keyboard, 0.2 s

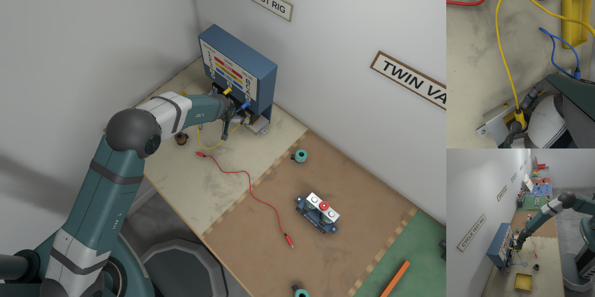R 10 882 550, 75 66 10, -58 58 57, 16, tips 17 25 106, 17 69 108, 6 44 74. Camera 1803, -7 89 45, 100 8 0

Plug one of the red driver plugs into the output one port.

> a21 r9 s11 q1 j1
